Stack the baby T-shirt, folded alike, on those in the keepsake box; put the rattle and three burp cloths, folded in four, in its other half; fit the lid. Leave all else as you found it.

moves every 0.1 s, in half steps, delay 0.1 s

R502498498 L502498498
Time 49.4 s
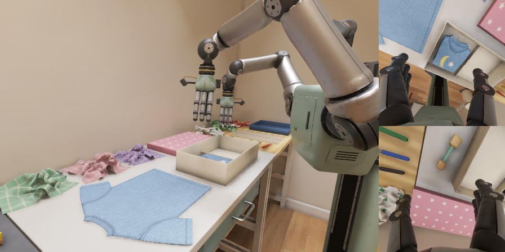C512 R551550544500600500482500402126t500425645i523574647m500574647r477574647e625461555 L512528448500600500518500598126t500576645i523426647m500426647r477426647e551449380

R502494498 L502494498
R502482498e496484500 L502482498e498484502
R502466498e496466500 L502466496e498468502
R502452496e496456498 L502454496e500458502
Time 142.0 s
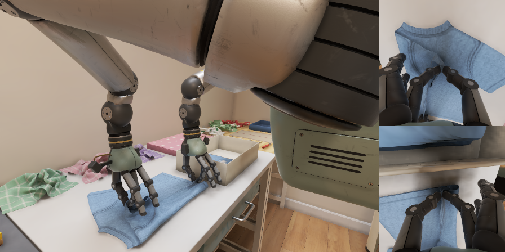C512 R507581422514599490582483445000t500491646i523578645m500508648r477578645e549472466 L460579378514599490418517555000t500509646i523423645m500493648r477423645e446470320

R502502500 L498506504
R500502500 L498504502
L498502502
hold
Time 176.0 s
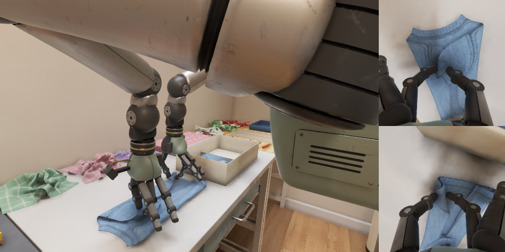C512 R487581428500600500597500475015t500483645i523603629m500516647r477603629e541471461 L471579372500600500433500574015t500517645i523398629m500484646r477398629e443473313

hold
L504498498
R504498500
hold
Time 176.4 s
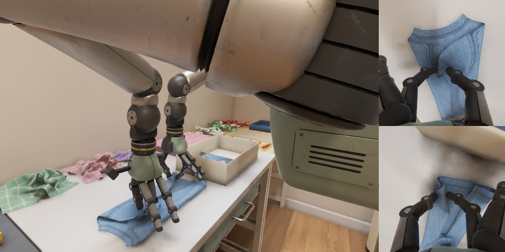C512 R487581428500600500597500475015t500483645i523603629m500516647r477603629e541470461 L472579372500600500433500574015t500517645i523398629m500484646r477398629e443473313

hold
hold
R504498498500502500500 L504498498
R508498497500504500500 L506498497
R512500497500506502500 L509498495
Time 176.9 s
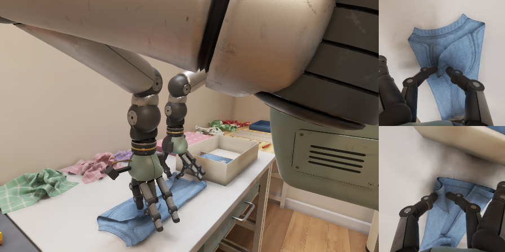C512 R487581428500600500597500475015t500483645i523603629m500516647r477603629e541470461 L472579372500600500433500574015t500517645i523398629m500484646r477398629e443473313

R514500497500510502500 L511498493
R516498498500512500500 L513498491
R518496498500514500500 L513498489
R520496498500516500500 L511498489
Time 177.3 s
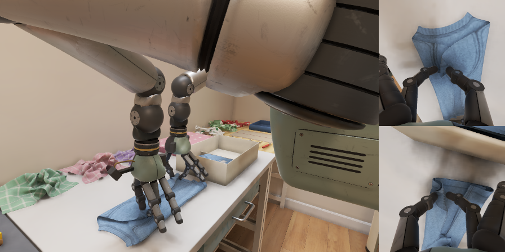C512 R490581428500600500595500468015t500483645i523603629m500516647r477603629e543471463 L474579370500600500433500574015t500517645i523398629m500484646r477398629e443473313

R520498496500516500500 L511498491
R518498496500514500500 L511496489
R516496498500514500500 L509496489
R514494497500514500500 L505494488
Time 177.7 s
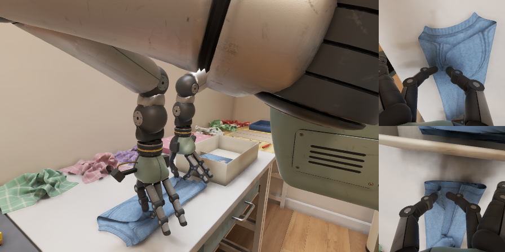C512 R494580427500600500591500457015t500483645i523603629m500516647r477603629e546471465 L476578368500600500433500574015t500517645i523398629m500484646r477398629e443473312

R517490496500512500500 L505488488500496500500
R517480496500510500500 L505478486500494500500
R514472497500510500500 L503468486498494502500
R512468497500510500500 L501464488498494502500
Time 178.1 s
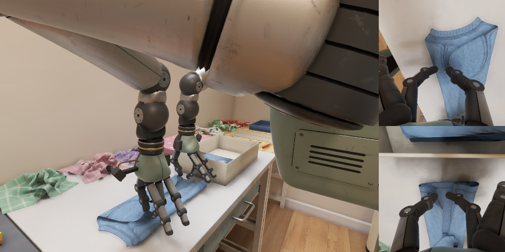C512 R497578427500600500586500449015t500483645i523603629m500516647r477603629e548470466 L477576366500600500431500572015t500517645i523398629m500484646r477398629e443471310

R512466497500508500500e512478499 L501466488500492500500
R512468497e512478499 L497468490500492500500
R510470497e510482499 L495472489500492500500
R510472497 L491474491500492500500
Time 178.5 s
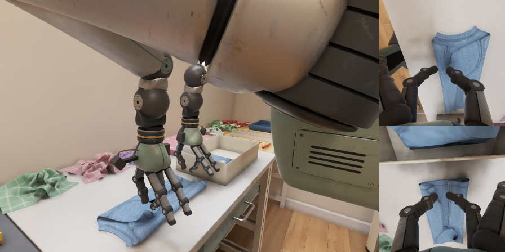C512 R500571426500600500583500444015t500483645i523603629m500516647r477603629e552466466 L477569363500600500427500569015t500517645i523398629m500484646r477398629e444467306

R511472495 L485474491500490500500
R511474495 L481476492500490500500e504484478
R510474497 L478476494500492500500e508472481
R510472497 L474478496500492500500e512468483
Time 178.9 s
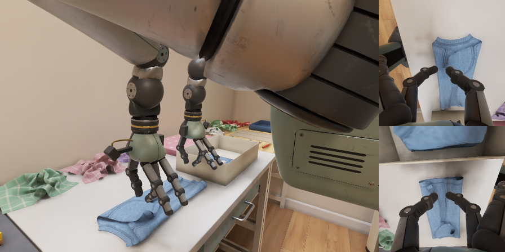C512 R501565425500600500583500444015t500483645i523603629m500516647r477603629e555463467 L474563362500600500423500563015t500517645i523398629m500485646r477398629e445464301

R511472495 L470478497500492500500e510476483
R509476495 L472482497500492500500
R506482497 L476484498500492500500
R504486498 L480488498
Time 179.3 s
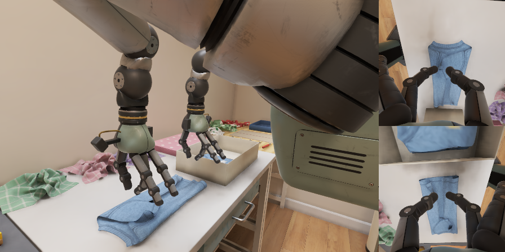C512 R503560425500600500583500444015t500483645i523603629m500516647r477603629e557459467 L467559361500600500419500558015t500517645i523398629m500484646r477398629e446459297

R504488498 L488492499500498500500
L494496499
hold
hold
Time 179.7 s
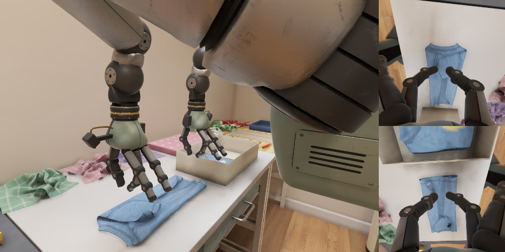C512 R504557425500600500583500444015t500483645i523603629m500516647r477603629e558458466 L464557361500600500417500556015t500517645i523398629m500484646r477398629e447458295

R502500496500506500500t500498501m500502500 L501498508500504500500t500503500m500498500
R507500495500510502500t500494501m500505500 L498498518500510500500t500506500m500494500
R509498495500516502500t500494500m500506500 L497496532498516498500t500506500m500494500
R511498495502522502500t500495500 L496496544498520496500
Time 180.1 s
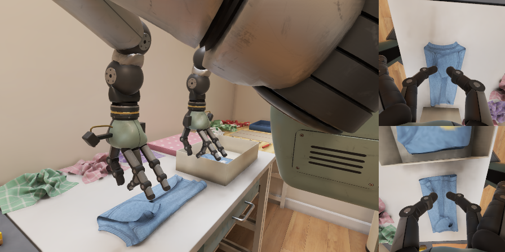C512 R504558424499600500581500441018t500481645i523603629m500517647r477603629e558459467 L463557363500600500420500559019t500519645i523398629m500483646r477398629e447458297

R513498493502528502500 L497496554499526494500
R513500489500532502500 L498496558499532494500
R513500489500534502500 L500496560500534496500
R513498491500532502500e500496498 L502496560500532496500
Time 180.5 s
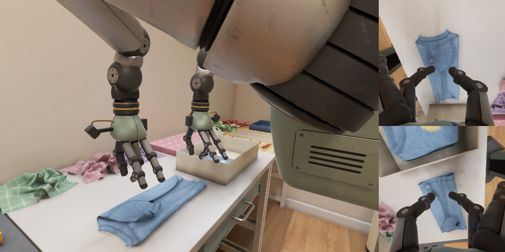C512 R506558423498600501567502426027t500477645i523603629m500522647r477603629e559459467 L462557374504600498433505574027t500523645i523398629m500478646r477398629e448458308

R511498491502532502500e500494500 L505496557499532494500
R509498491502532504500 L505498555499532494500
R507500491500532502500 L507500553501532494500
R505498490500534502500 L509498553501532494500
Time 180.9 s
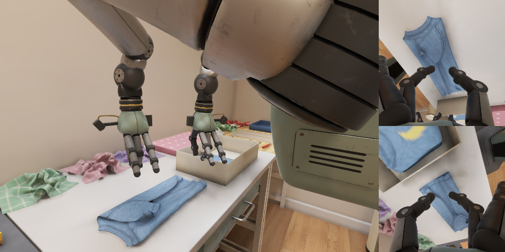C512 R509558421496600502546503411028t500476645i523603629m500522647r477603629e559459467 L463556387508600495454508588027t500523645i523398629m500478646r477398629e451457322

R503498490500534502500 L511498553501532494500e528496561
R503500492500532504500 L513498551500532496500
R503500492500532504500 L517500548500532496500
R501502494498532504500 L524502546503532494500
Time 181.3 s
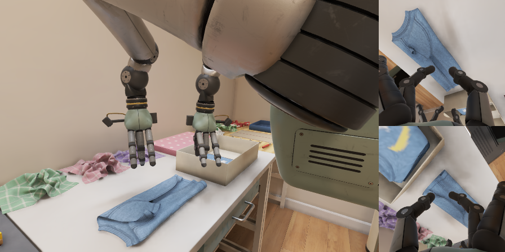C512 R509558419495600503522504403028t500476645i523603629m500522647r477603629e559460467 L465556400510599492478510597027t500523645i523398629m500478646r477398629e457456335

R499504492498532504500 L530504545503532494500
R499506492498532504500 L534506545501532494500
R501506492498532504500e496504500 L538508544501532494500
R501508492498532504500 L538508542503532494500
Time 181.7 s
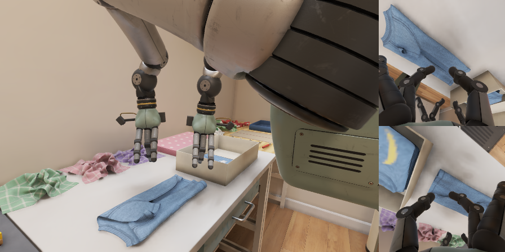C512 R509559418493600503497502400028t500476645i523603629m500522647r477603629e558461468 L471558410513599490503510599027t500523645i523398629m500478646r477398629e464458347

R501510492498532504500 L539510538503532494500
R501512492498532504500 L537512536503532494500
R499514492497532506500 L535514535503532494500
R499516492498532504500 L531518531501530494500
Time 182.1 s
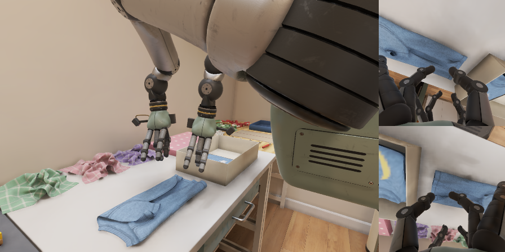C512 R509561417491600502472500404028t500476645i523603629m500522647r477603629e557463468 L479560420514598487528508596027t500523645i523398629m500478646r477398629e473460357

R501524494498528502500 L526528527502528496500
R499534494498524502500 L520536524504524496500
R499542494498518502500e484524498 L516546520502518496500
R499544494500514502500e484526498 L513552515502514498500e513548527
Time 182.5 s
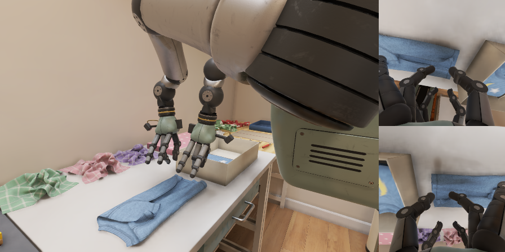C512 R508567416490599503452497413028t500476645i523603629m500522647r477603629e554468468 L485566427515598485548506587027t500523645i523398629m500478646r477398629e481465365

R500536496500510502500 L509542509504510498500e504546518
R500526496500506500500 L506528505502506500500e501534510
R500512496500504500500 L504512500
hold
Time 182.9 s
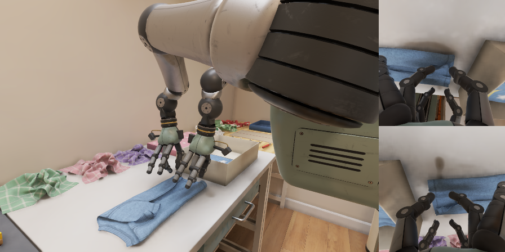C512 R508576416490599503444497417028t500476645i523603629m500522647r477603629e551473468 L487576430515598485556504583027t500523645i523398629m500478646r477398629e483474369

L500496498502500500500
L500498496
hold
hold
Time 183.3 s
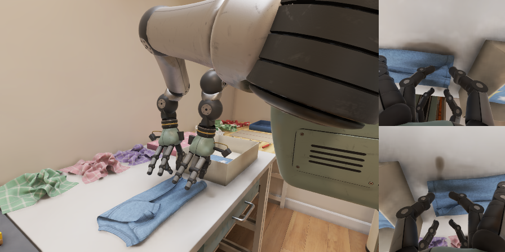C512 R508576416489599503444497417028t500476645i523603629m500522647r477603629e551473468 L487576430515598485556504583027t500523645i523398629m500478646r477398629e482473369

hold
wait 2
R498498498
hold
R500498496
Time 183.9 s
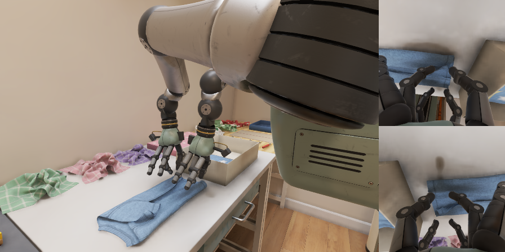C512 R508576416489599503444497417028t500476645i523603629m500522647r477603629e551473468 L487576430515598486556504583027t500523645i523398629m500478646r477398629e482473369

hold
hold
R500502498t500498500m500502500 L500502498t500502500m500498500
R500508498 L500506496
R502514498 L500512496m500498500
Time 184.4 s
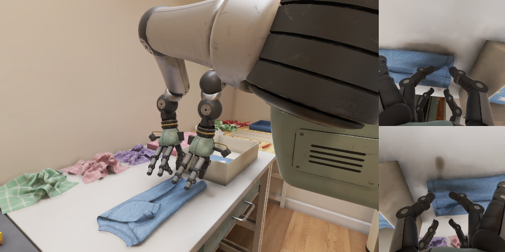C512 R508577416489599503444497417029t500476645i523603629m500523647r477603629e551473468 L487577430515598485556504583029t500524645i523398629m500477646r477398629e482474369

R502518498 L499518494e498524504
R502518498 L501520494e496528504
R502518498 L500516496e498524504
R502516498 L498514496
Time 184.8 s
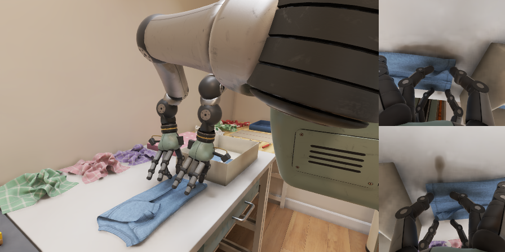C512 R508581416490599503444497417031t500475645i523603629m500524647r477603629e550476468 L487581429515598485556504583031t500525645i523398629m500476647r477398629e481477369

R502510498 L500508496
hold
R500500498 L500500496
Rt500499500
hold
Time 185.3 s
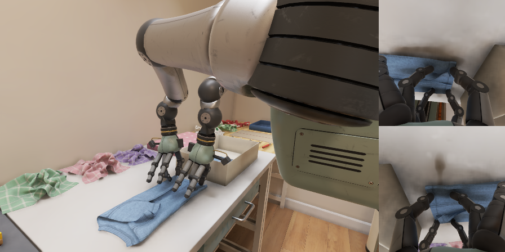C512 R508583416490599503444497417031t500475645i523603629m500524647r477603629e549477468 L487583429515598485556504583032t500525645i523398629m500476647r477398629e481479369

Rm500501500
hold
Rt500499500
hold
Rm500501499 L500498496
hold
Rm500501500
Rt500498500
Rt500499500
R500502498t500504499i500498502m500495499r500499501 L500502496
Rt500508498i500495504m500489497r500496504 L500506496
R500502498t500509498i500494505m500487496r500492506 L502506496
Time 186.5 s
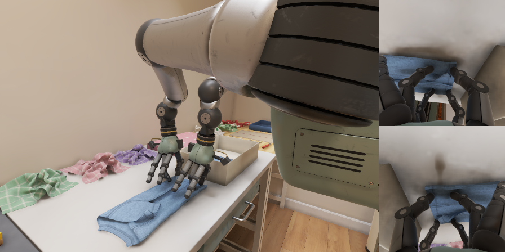C512 R508583416490599503444497417029t500476644i523602630m500522646r477602630e549478468 L487583429515598485556504583032t500525645i523398629m500476647r477398629e481480369

R500504498t500506499i500494505m500493498r500493506 L502506496
Rt500503500i500494505m500499500r500494505 L502506496
Rt500501501i500494505m500502502r500493505 Lt500501501
R500502496t500499501i500497502m500503502r500498501 Lt500502501
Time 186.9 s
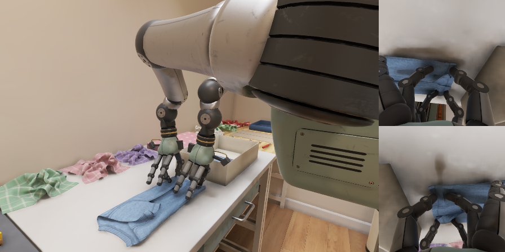C512 R508583416490599503444497417014t500483643i523595636m500514643r477594636e549478468 L487584429515598486556504583031t500524644i523398629m500476646r477398629e480480369

R500504496i500501499m500503502r500502498 L501506494
Rt500499501i500504497r500502498
Ri500502498m500502501r500501499
R500504498i500502498m500502501r500502498 Lt500502501
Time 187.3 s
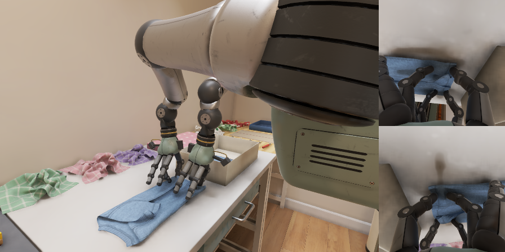C512 R508583416490599504444497417016t500482643i523595636m500516645r477593637e549478468 L487584429515598486556503583031t500525644i523398629m500476646r477398629e480480369

Ri500502498r500504497
Rt500498502i500503497m500502501r500504497 Lt500503502
Ri500503498r500504497
R500504496t500502500m500497499 Lt500498501m500503501
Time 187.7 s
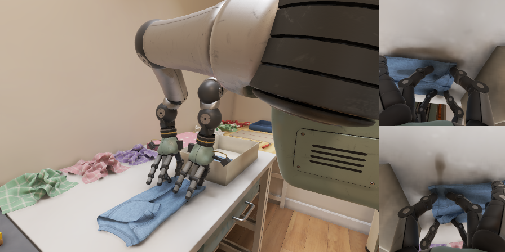C512 R508583416490599504444497417016t500483644i523596634m500517646r477596634e549478468 L487584429515598486556503583031t500525645i523398629m500476646r477398629e480480369

R499504494t500507498i500498502m500489496r500498502 L501506492t500495500m500504500
R497504494t500512496i500494505m500482493r500495504 L499506490t500495500m500505500
R497504494t500512496i500494505m500483493r500494505 L497504490t500495500m500506500
R497502492t500510497i500493505m500488495r500493505 L497504490t500495500
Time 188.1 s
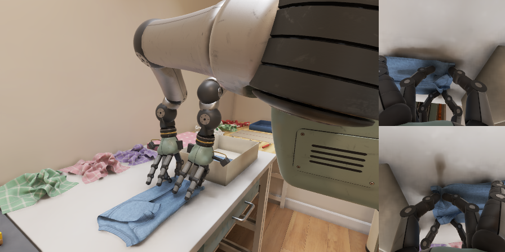C512 R508584415490599504444497417000t500489642i523594636m500507642r477594636e548478468 L486584428515598486556503583023t500521645i523398629m500481647r477398629e479480368

R499502492i500496503r500493504 L497504490t500495500m500505500
R499502492t500509497m500488495r500493504 Lt500496500m500505500
R497502492t500510497i500498501r500493504 L499504492t500496500m500505500
R497504492m500487494r500493504 L499504492t500496500m500505500
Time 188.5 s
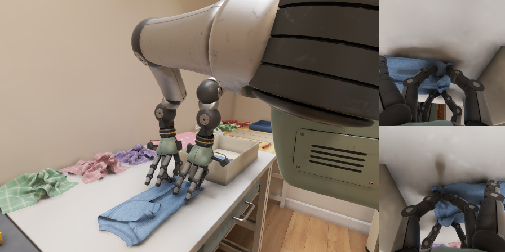C512 R507584414490599504444497417000t500489642i523590639m500507643r477586641e547478467 L486584427515598486556503583014t500517645i523398629m500485647r477398629e479480368

R497504492t500510496r500494503 L497506492t500496500m500505500
R497504492t500510496i500497502m500486494r500496502 L497506490t500496500m500505500
Ri500495503r500497501 L497504490t500496500m500505500
R499504494i500496502r500497501 Lt500496500m500505500
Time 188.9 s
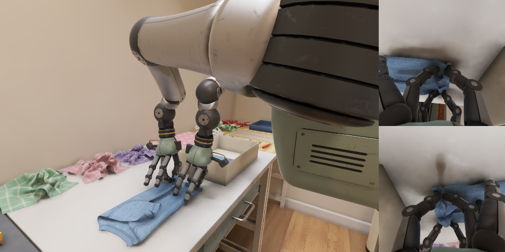C512 R506584413490599504444497417000t500490643i523587641m500507643r477580644e546478466 L485584426515598486556504583006t500513645i523398629m500490647r477398629e478479367

Ri500498501 Lt500498500m500505500
Ri500498501 Lt500501500m500503500
Ri500498501 Lt500494498i500501502m500509496r500501501
Rt500511496 Lt500488495i500504503m500517491r500503503
Ri500498501 L500506496t500483493i500506505m500523488r500506505
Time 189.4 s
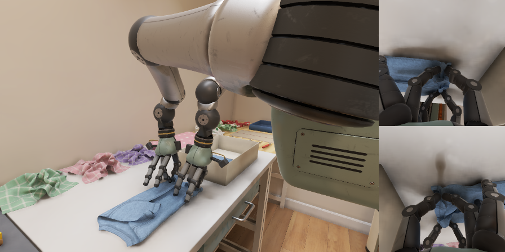C512 R506584413490599504444497417000t500490643i523582643m500507643r477577645e546478466 L485584426515598486556504583002t500512645i523399630m500493646r477399630e477479367

Li500506505m500522488r500506505
Rm500485493 Lt500485493i500506505r500506505
Ri500499500 Li500507505r500506505
Rt500511495 Li500507504r500507505
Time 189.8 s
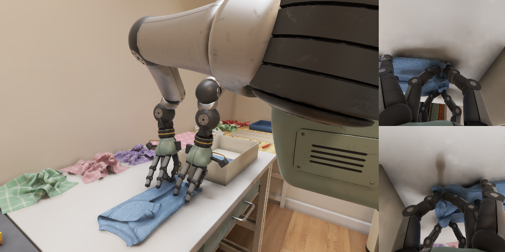C512 R506583413490599504444497417000t500490643i523581644m500507643r477577645e546478466 L485584426515598486556504583001t500512645i523405636m500493646r477405635e477479367

Ri500499500 Li500507504r500507504
Ri500497501 Li500507504r500507504
Li500507504r500507504
Li500506503r500507504
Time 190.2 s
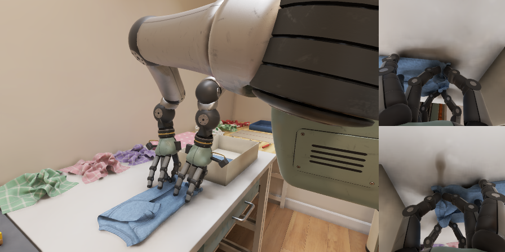C512 R506583413490599504444497417000t500490643i523579645m500507643r477577645e546478466 L485584426515598486556504583001t500512645i523414641m500493646r477413641e477479367

Li500506503r500506503
Li500505503
Lr500503501
Lr500503501
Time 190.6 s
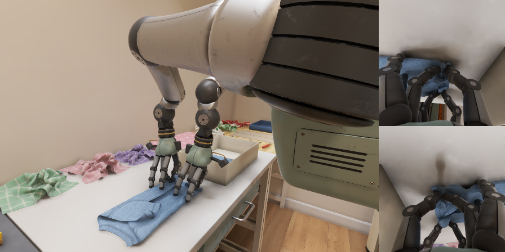C512 R506583413490599504444497417000t500490643i523578645m500507643r477577645e546478466 L485584426515598486556504583001t500512645i523422645m500493646r477421645e477479367

R500502498 L500504496
R500500498 L500500496
R500494496 L498494496
R500488496 L499488494
R500482496 L499482494
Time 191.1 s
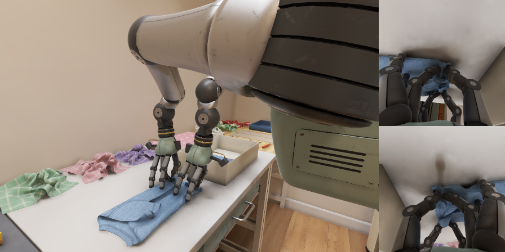C512 R506583413490599503444497417000t500490643i523578645m500507643r477577645e546478466 L485583426515598485556504583001t500512645i523422645m500493646r477423645e477479367

R500478496 L501478494
R499476494 L499476492
R497476492 L497476490
R495478489 L495478489
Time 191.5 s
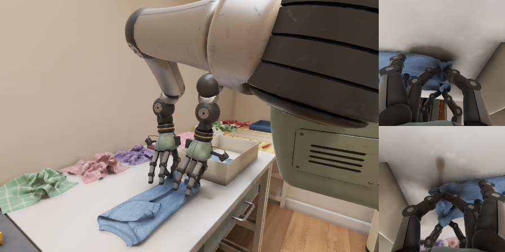C512 R506578412489599503444497417000t500490643i523578645m500507643r477577645e547475466 L484579425515598486556504583001t500512645i523422645m500493646r477423645e476476365

R493480489 L493478487
R493480487 L493480487
R493482487 L495484487
R495486489 L495486489
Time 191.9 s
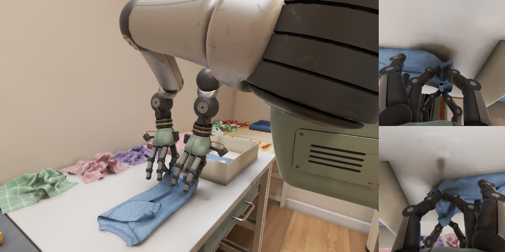C512 R504574410489599503444497417000t500490643i523578645m500507643r477577645e546472465 L483575423515598486556504583001t500512645i523422645m500493646r477423645e474472363

R497490492 L497488492
R499494494
L500498496
L500498496
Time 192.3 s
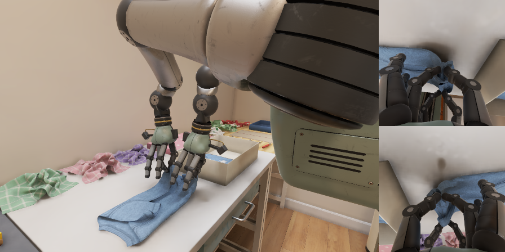C512 R503572409490599503444497417000t500490643i523578645m500507643r477577645e545471464 L482573422515598486556504583001t500512645i523422645m500493646r477423645e473470362

hold
hold
hold
hold
hold
hold
R500498496
hold
hold
hold
hold
R500500498
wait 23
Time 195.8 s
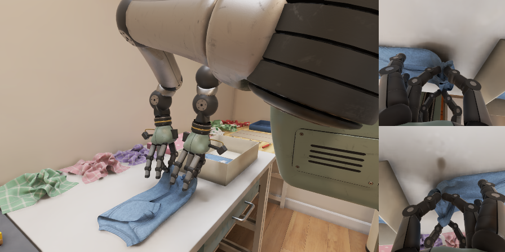C512 R503572409490599503444497417000t500490643i523578645m500507643r477577645e545471464 L482573421515598485556504583001t500512645i523422645m500493646r477423645e473470362

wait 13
R499494494 L499494494
R495488489 L497490492
R493482485 L493482487502500498500
R492478483502500498500 L492478483
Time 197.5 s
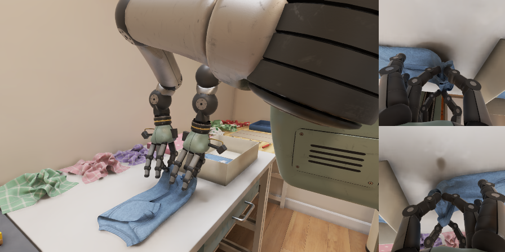C512 R503571408489599503444496417000t500490643i523578645m500507643r477577645e544470463 L482572421515598486556504583001t500512645i523422645m500493646r477423645e473470361

R486474477e480476476 L488474479
R484474474502500498500e479462468 L486472475502500498500
R484474474e481456464 L485474472
R483476470502500500500e479466466 L485476472500500498500
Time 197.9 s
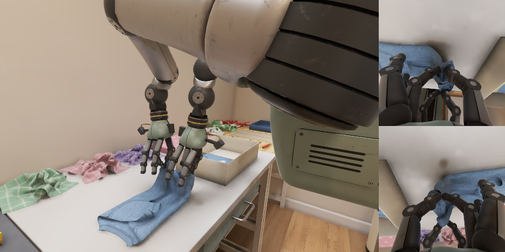C512 R500566404490599504444498417000t500490643i523578645m500507643r477577645e540465458 L479567417516598487556502583001t500512645i523422645m500493646r477423645e469466356

R485480470504500498500 L485480472500500498500
R483482470 L483482472502500498500
R481484470 L483484470502500498500
R481486470502500498500 L483486470502500498500
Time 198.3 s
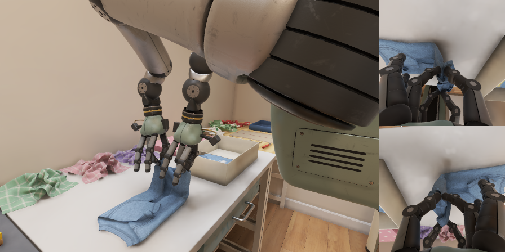C512 R496561398491599506444500417000t500490643i523578645m500507643r477577645e535459450 L475562411517598488556500583001t500512645i523422645m500493646r477423645e464462349

R481488468504500498500 L481488468502500498500
R481488464504500498500e469504465 L479488466504500498500
R481490464504500498500e471508467 L481490464504500496500
R479492464504500498500e471504463 L481492466
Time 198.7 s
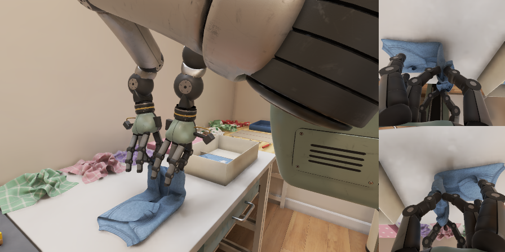C512 R492559391493599508444503417000t500490643i523578645m500507643r477577645e529458443 L471560405519598490556498583001t500512645i523422645m500493646r477423645e459460341

R481496466504500498500e474500459 L481494468502500498500
R483498468504500498500 L481496468504500498500
R481502468 L483502468504500498500
R479504466502500498500 L481504468502498498500
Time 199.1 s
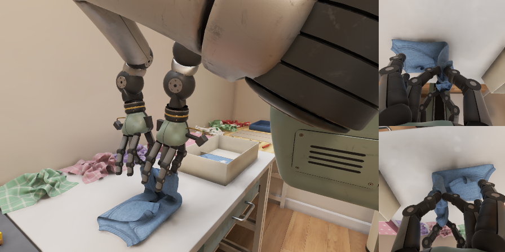C512 R487558384495599511444506417000t500490643i523578645m500507643r477577645e523458434 L466559398521598493556494583001t500512645i523422645m500493646r477423645e455459332

R481508466504500498500 L481508468502498496500
R481512466504500498500 L483510468504500496500
R483514468504500498500 L483512470504500498500
R483514468504500498500 L483514470504500498500
